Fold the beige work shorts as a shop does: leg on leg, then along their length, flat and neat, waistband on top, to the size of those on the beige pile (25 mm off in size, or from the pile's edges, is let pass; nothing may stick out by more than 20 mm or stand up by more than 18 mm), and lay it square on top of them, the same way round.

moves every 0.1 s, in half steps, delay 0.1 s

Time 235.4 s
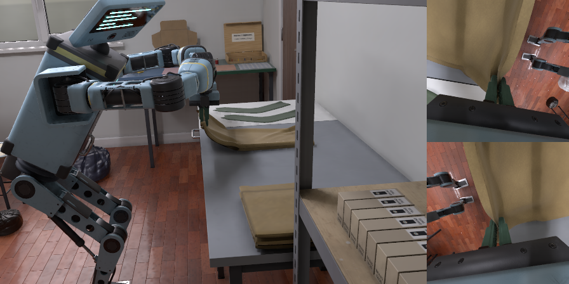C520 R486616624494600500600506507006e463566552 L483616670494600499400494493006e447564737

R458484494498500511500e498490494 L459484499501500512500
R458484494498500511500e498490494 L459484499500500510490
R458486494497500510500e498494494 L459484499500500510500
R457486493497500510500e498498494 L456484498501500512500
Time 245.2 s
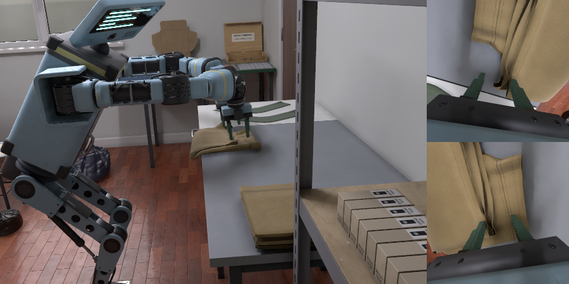C520 R520633631507600500599493513055e466568573 L514633677507600501401507487055e452571727

R508490501503500490500 L508492501500502490500
R507484502502502489500 L508484501501502492500
R506478501501502492500 L508476501501502492500
R504472499501502492500 L508470501501500492500
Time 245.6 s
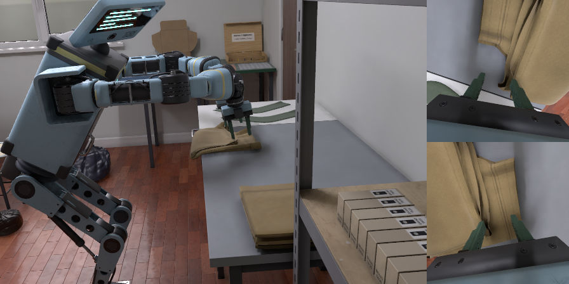C520 R522631632515599502598485512055e466567571 L516631678514599502402514488055e451570728

R504466499501502492500 L506468501501500492500
R503462500501502492500 L504464499503502490500e494476509
R503460500501502492500 L503460500503502490500e494472509
R503468500500500493500 L500468500501502494500
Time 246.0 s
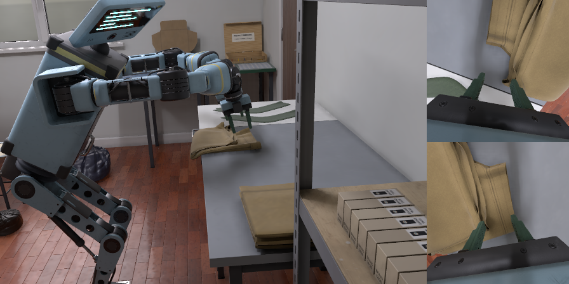C520 R523624632521598502597479510055e466563569 L517624678521598503403521489055e450566730

R502486499500500497500 L501484502
R500498500
hold
hold
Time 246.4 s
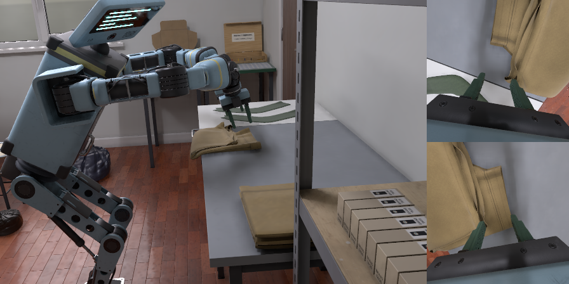C520 R523620632524597503597476510055e465561568 L517620678524597503403524490055e450564731

B496500500
B484501500
B468501499
L492494499500500497500 B455502499
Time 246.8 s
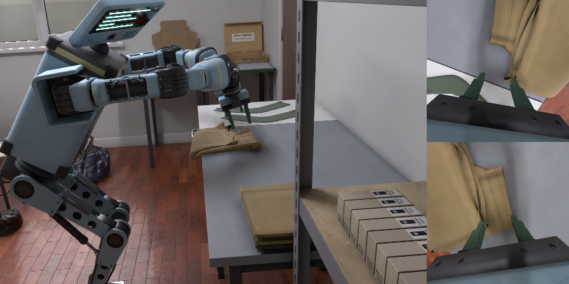C520 R522620631523597503597477510055e463561568 L516620678523597503403523490055e447564730

B448502499
B448502499
L501502502 B455502499
B468501499
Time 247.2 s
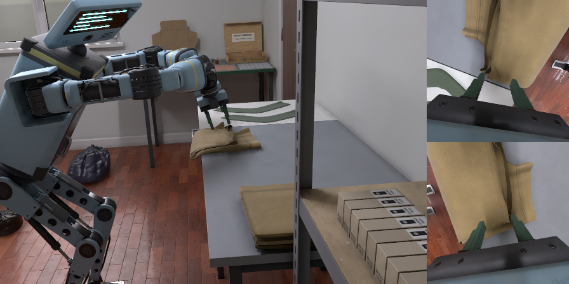C520 R499619630524597503597476510055e442561567 L494619676525597503404525490055e427564729

B485501499
hold
hold
hold
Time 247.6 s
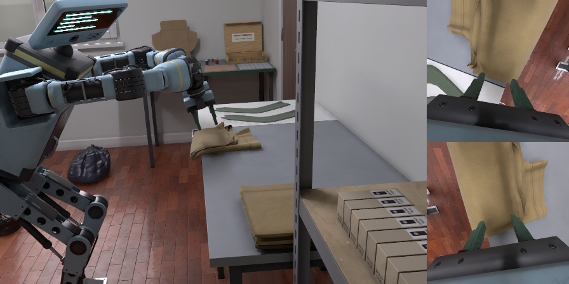C520 R490619629524597503597476510055e433561566 L485619676525597503404525491055e418564729

hold
hold
hold
hold
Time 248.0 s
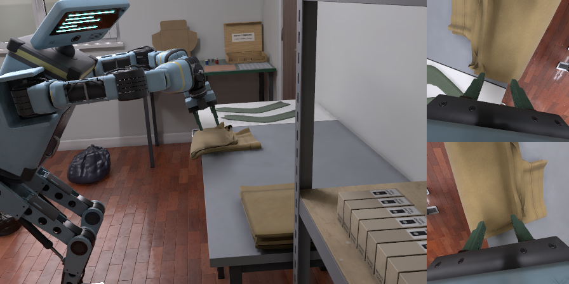C520 R491620629524597503597476510055e433561566 L486620676524597503404525491055e419564729

hold
hold
R493498498500500497503 L494498499500500497503
R488498497500500493505 L489496498500500493506
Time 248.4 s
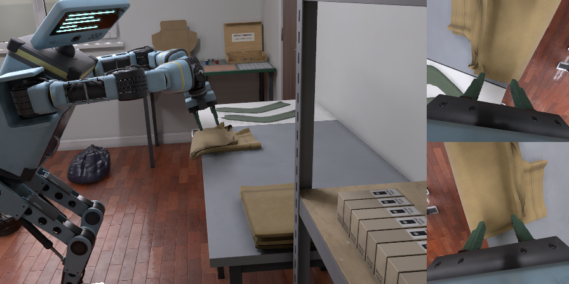C520 R491620630524597503597476510055e433561566 L486620676524597503404525491055e418564729

R484496495502502489500 L484496499502500489500
R481496495502500489504 L483496498502502489503
R481496492502500489500 L482496499500502487500
R478496494502502486504 L480496497502500486504
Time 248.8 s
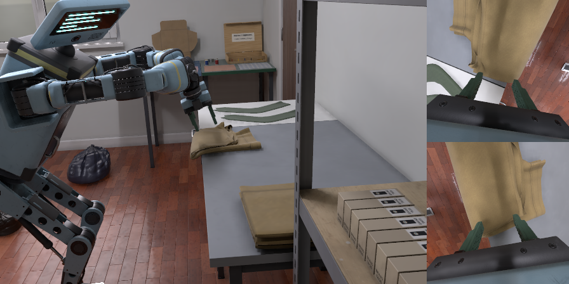C520 R488619629531595503595469509064e432559561 L483619675531595503405531491064e417563733

R475496494504502485500 L479496499502500486500
R474496492502500483504 L476496495501502484505
R473498491501500484500 L475498497500502483500
R473498491502502483506 L473498498501502482505
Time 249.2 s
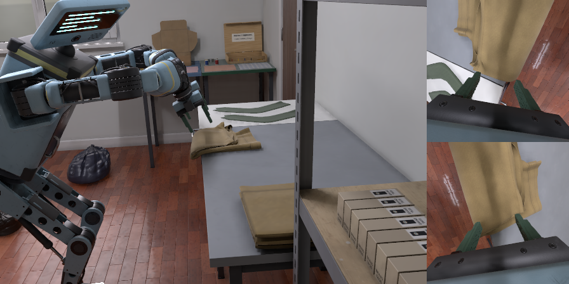C520 R483618627542591504590458508072e431558554 L478618675542591504410542492073e414563738

R473500491501502482500e493490478 L474498499501500482500
R473500491501500482505e494490482 L475500497503500480505
R473500491503500480500e494494482 L475500497503502480500
R472502489501502479505 L472500496501502479505
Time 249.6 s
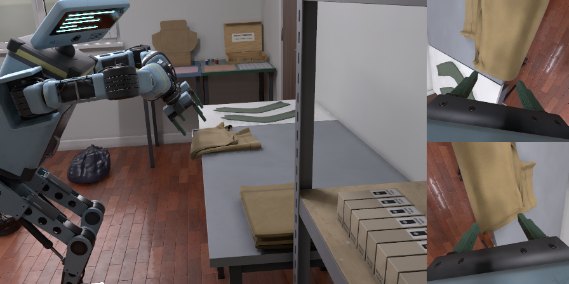C520 R477617625554584504584446507083e430556550 L472617674555584504417555493083e412563742

R472502489501502479500 L473502498501500479500e492504513
R472502489502502476506 L474504499503500478506e496504505
R470510487502500476500 L473508498503500475500
R469514489502500476505 L472514496502500476505
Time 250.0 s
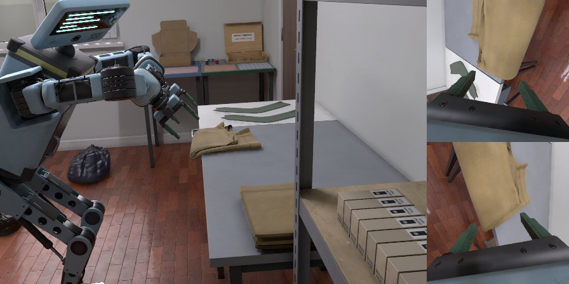C520 R471618623568573504573432505094e429557546 L467618674568573505427568495094e410564744

R470516487502500476500 L473518498502500476500
R470520487502500476505 L473520498503500475505
R473524488502500476500 L475522497502500473500
R477524490502500476505 L478524497501500474505
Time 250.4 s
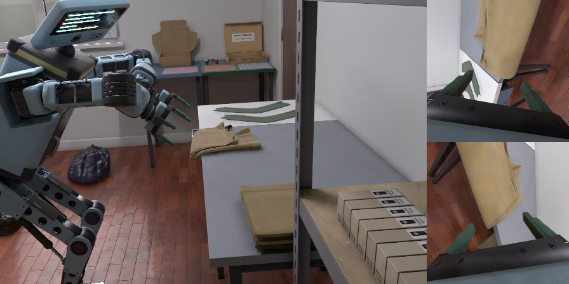C520 R465621620580559505559420504104e429562545 L461621673580559506441581496104e411570744

R481524492502500476500e506532518 L483526498502500476500
R485524494502500476500e507528520 L486524498503500478500
R491524494501500479500 L489524498501500479500
R492524496501500482500 L493522498501500482500e506526485
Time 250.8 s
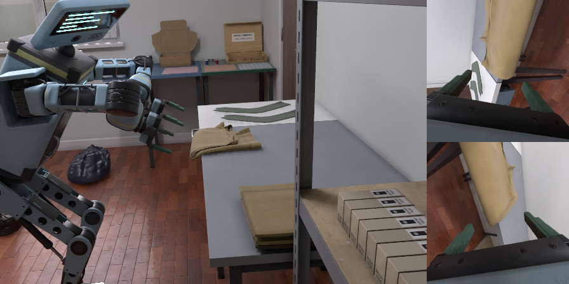C520 R460626618590544506543410503109e430569548 L457626673590544506457590497109e412578742

R495522496501500484500 L496524498501500484500e505524484
R495524496502500486500 L496524498502500486500e504526485
R496522498502500489500 L497524500502500489500e502524486
R496524498502500489500e497540502 L497524500500500487500
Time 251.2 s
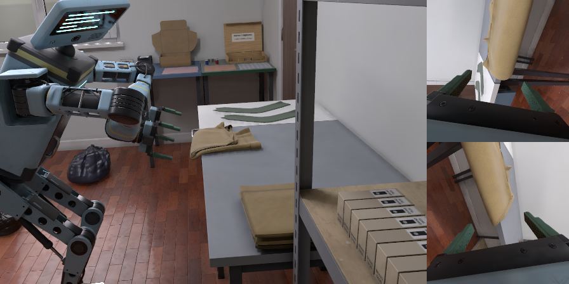C520 R459631618595532507532405502109e431575552 L455631672595532506468595498109e413584739

R499522498500500487500e494546499 L497522500500500487500
R499522498502500489500e494542499 L496522498500500490500e494534495
R499520498501500492500e493536500 L497520500501500492500e489538498
R498518501501500492500e492534499 L498518501501500492500e490534500
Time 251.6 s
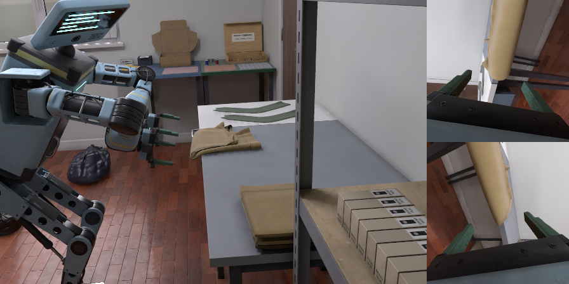C520 R458636617597524507523403502109e430584552 L455636672597524506476597498109e412590737

R500516500501500492500e493532498 L500516500501500492500e490530500
R500512500500500493500e493526498 L500514500501500494500e490526500
R500508500 L500508500500500497500
L500502500
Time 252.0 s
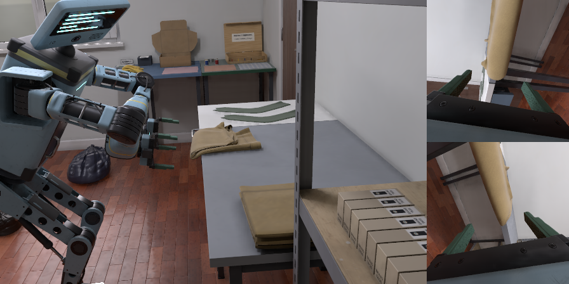C520 R458640617598518507518402501109e429590552 L454640672598518507482598499109e410596737

hold
hold
R514498502502500499500e494508489 L514500499500500497500
R528498504502500496500e490518483 L528500501501500494500
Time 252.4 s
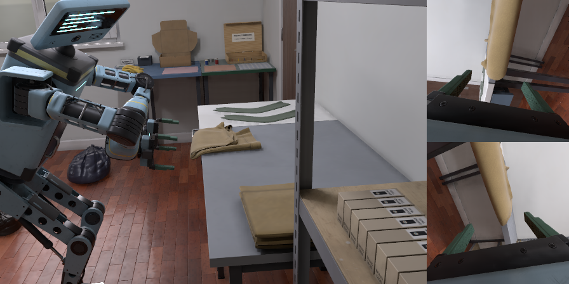C520 R458640617598517507517402501109e428591552 L455640672598518506483598499109e410597737

R532498503501500494500e488522481 L534498502501500494500
R531496504501500494500e489520486 L533498500499500496500
R531496504501500494500e494510492 L531498501499500496500
R528498504501498494500 L531500501501500494500
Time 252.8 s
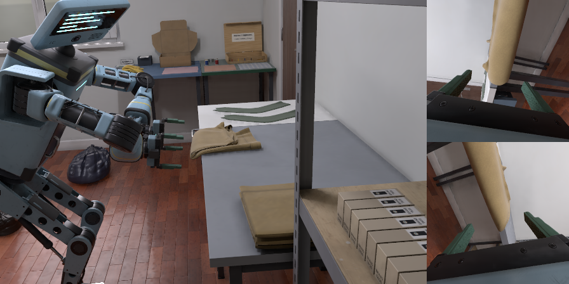C520 R465639618599514506514401501109e426595548 L462640672599513507487599499109e411596736

R525496503501498494500 L531500501501500494500
R524496502501500494500 L528500501501500494500
R524498502499500496500 L528500501
R522500503 L528500501
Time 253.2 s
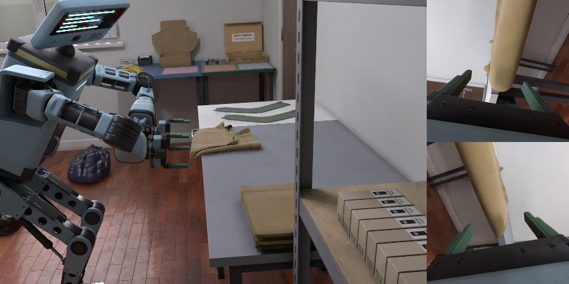C520 R471639618599509507509400500109e426595548 L468640672599509507491600500109e411596735

R522498503 L531500501
R520498503502500499500 L532500503
R520500503 L534500505499500498500e508490494
R518500501500500500497e504492505 L532500503
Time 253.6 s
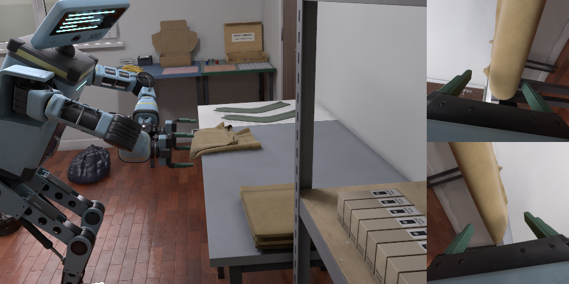C520 R476639619599508507508400500109e426595549 L475640673599509507491600499109e412595734

R518498501e505486504 L531500501
R518498501 L530500503
R516500501 L526500501
R513498500 L521498501
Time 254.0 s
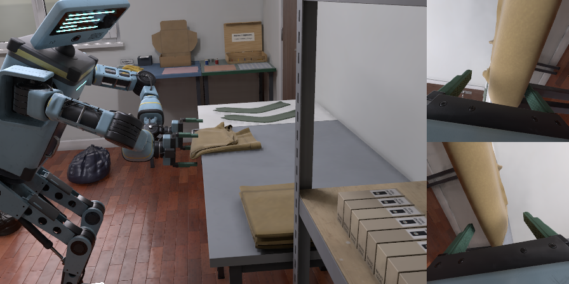C520 R480638619599509507509400501106e427593550 L482640673599508507492600499109e413594733

R510498500 L516500501
R508498501500500500494 L508500501500500500496
R506498501
R503498500500500500495 L500498500500500500494
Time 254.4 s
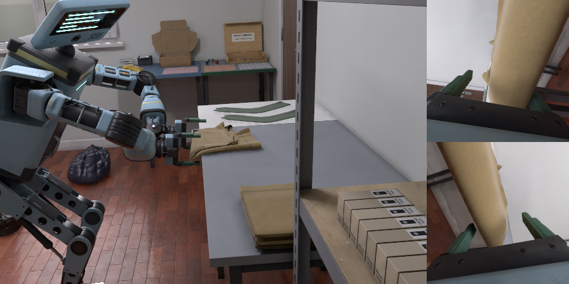C520 R482638619599509507509400500100e427593550 L485640673599508507492600499105e414593732

L497498500
R503500500500500500496 L494496499500500500494
L493496500
R500498500500500500495 L493496500500500500495
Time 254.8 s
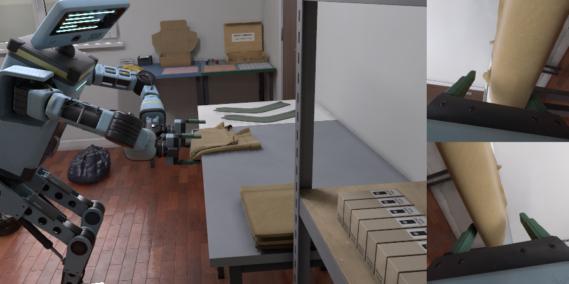C520 R482638619599509507509400501092e427593550 L484639673599509507492600499094e413593732

L493496500
R500498500500500500496 L492496499500500500495
L492498499
R500500500500500500495 L489498498500500500495
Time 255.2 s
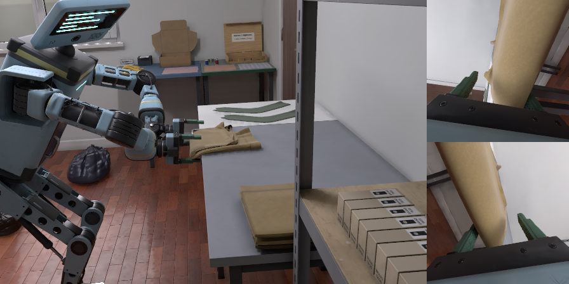C520 R482637619599509507509400500083e427592550 L482638673599509507491600499084e413593733

R500500500 L489498498
R500500500500500500496 L490498500500500500496
L493498500
R500500500500500500493 L493498500500500500492
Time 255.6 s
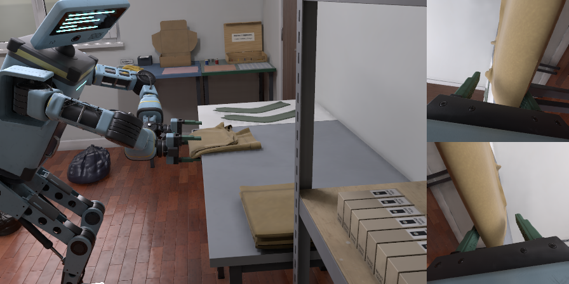C520 R482637619599509507509400500074e427592550 L480638673599509507491600499075e413593734

L494498499
R500498500500500500492 L497498500500500500493
hold
R500498500500500500493 L497492500500500500492
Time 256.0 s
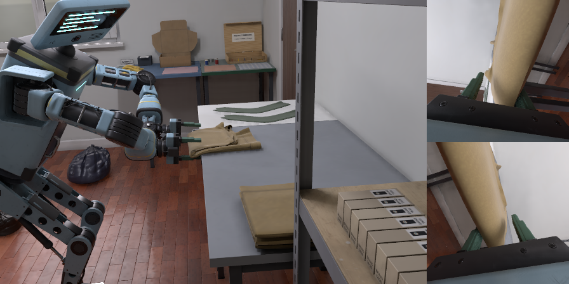C520 R483637619599509507509400500059e427592550 L479638673599509507491600499061e413593734

R497498500
L497484500
hold
hold
L497484500
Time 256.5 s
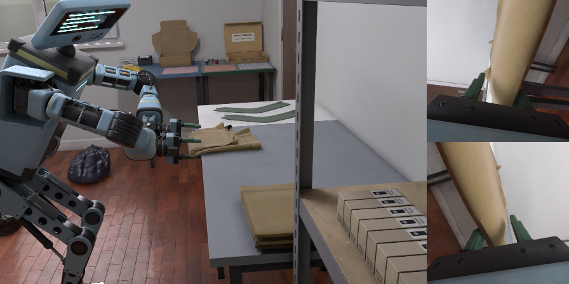C520 R483637619599509507509400501052e427592550 L479639673599511506489599500055e413593734

hold
R496498501
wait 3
R497498500500500500503 L494492499
R497498500500500500495 L493500500
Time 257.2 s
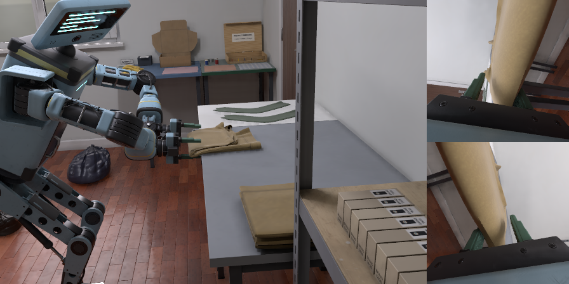C520 R482637619599509507509400501052e427592550 L479639673599511506489599500055e413593734

L492502499
R497500500500500500496 L492506499500500497500e502502496
L492506499
R499500498500500500497 L493502500500500500497
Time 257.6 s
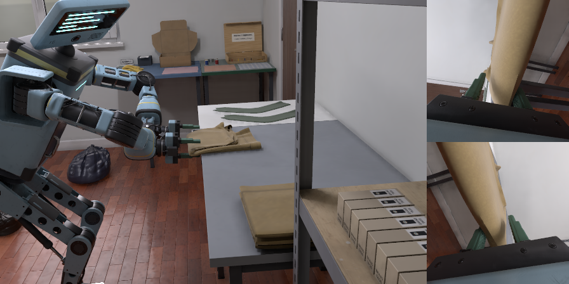C520 R482637619599509507509400501045e427592550 L478640673599509507491600499053e412594734

L494498499
L497498500500500500496
R500500500 L498496501
R500500500500500500496 L498496501500500500495
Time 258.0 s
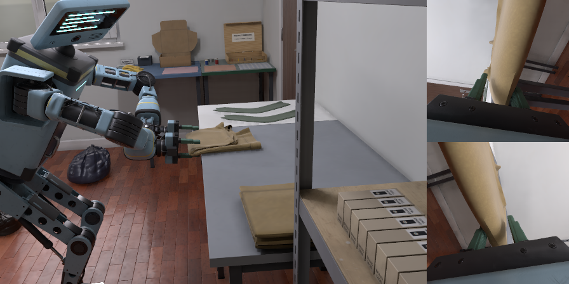C520 R482637619599509507509400501042e427592549 L477640673599509506491600499046e412594734

L500494500
R498500501500500500497 L500492500500500500495
L500490500
L500490500
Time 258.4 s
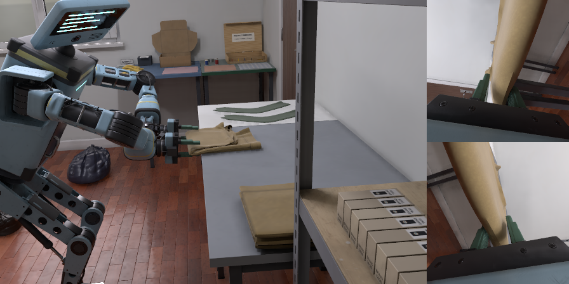C520 R481637619599509507509400501036e427592549 L477638673599509506491600499036e412594734

hold
R499500498 L500498500
hold
hold
hold
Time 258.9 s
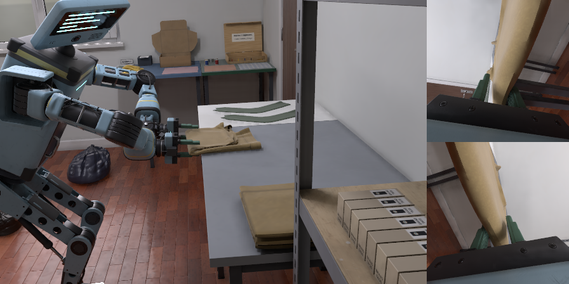C520 R481637619599509507509400501036e427592549 L477637673599509507491600499036e412593735

hold
R503500500
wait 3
R500500500500500500503 L500502500500500500489
R500500500500500500506 L500504500500500500476
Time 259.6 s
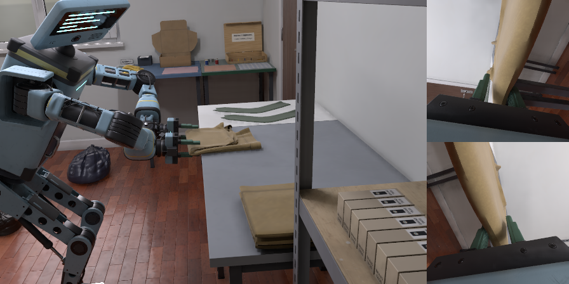C520 R482637619599509507509400501036e427592549 L477637673599509507491600499036e412593735

R497500500 L500504500
L500504500
R497498500
R498498504500498500500 L499502498500500500497
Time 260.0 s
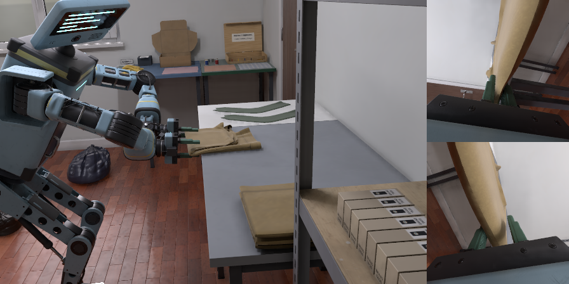C520 R481637619599509507509400501042e427592549 L477638673599509507491600499012e412594735

R497498520500490500500
R495500539500482500505e506492511 L500500500
R493500550500478500500e506490515
R494500552500476500500e505490514
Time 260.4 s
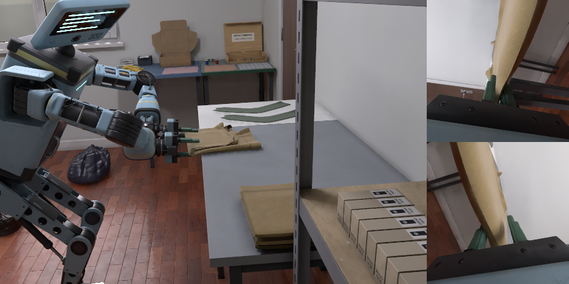C520 R481637623599509514509400501042e428592550 L477638673599509507491600499011e412594734

R493500550500476500497e505492514 L500500500500500500496
R492500549500476500500e505492514 L500500500500500500508
R493500550500476500500e505492514 L498500501500500500514
R493500550500476500500e505492514 L500500500500500500497
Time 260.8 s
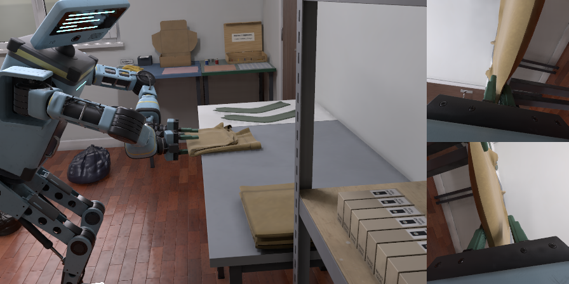C520 R479637634595509531508400503044e429590553 L477638673599509507491600499010e412594734

R495502549500478500500e505494514 L500500500500500500490
R495500549500478500500e505492514 L500500500500500500494
R493500550500476500500e505492516
R493500550500476500500 L500500500
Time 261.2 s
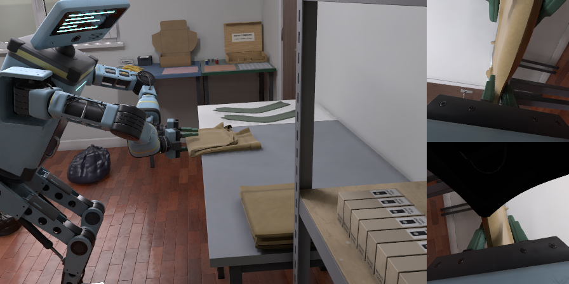C520 R478637645588508546507400504044e430588557 L477638673599509507491600499010e412594734

R493500548498476501500
R494500545498478501484 L500500500500500500497
R496502528500486500500
R497504510500496500474
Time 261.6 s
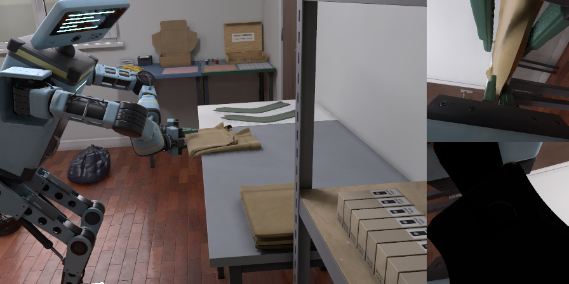C520 R477637656579509561507400506038e431587560 L477638673599508507492600499009e412594734

R498506501
hold
R500502500
R500502500500500500493
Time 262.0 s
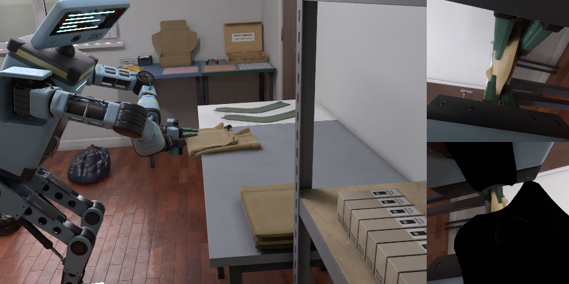C520 R477638657578509562507400506014e431588560 L477638673599508507492600499009e412594734

hold
hold
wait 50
R500500500500500500512
R500498500
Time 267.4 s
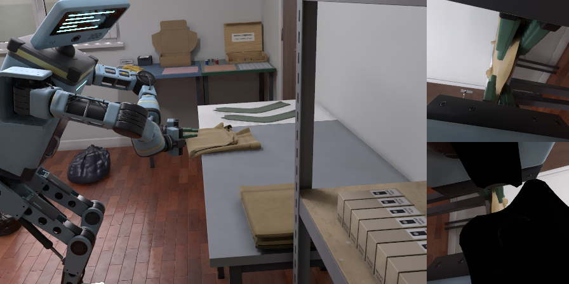C520 R477638657578509562507400506008e431588560 L477638673599508507492600499009e412594734

R500496500500500500531
R502494499e502492503
R502496496 L500500500500500500497
R504498482500512500500 L500500500500500500504
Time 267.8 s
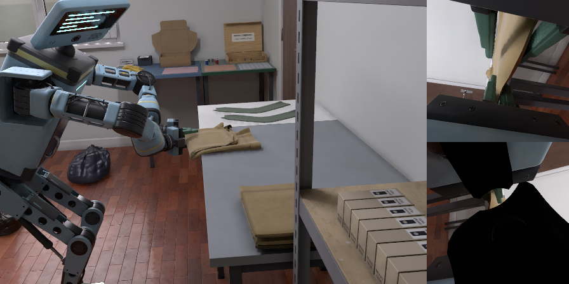C520 R477637657578509562507400506041e431588561 L477638673599508507492600499009e412594734

R507498462500524500500
R507498452500528500500
R508500451500528500500e497508492
R507500452500528500500e498508497
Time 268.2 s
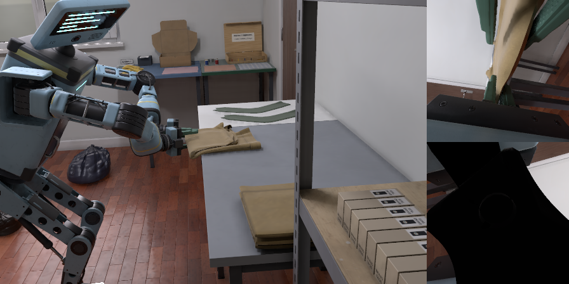C520 R478637650586509551508400505041e430589559 L477638673599508507492600499009e412594734

R508500454502530499500e496512498
R507500452502530499500e496516498
R506500455500528500486e496514498 L500500500500500500490
R504502472500518500500
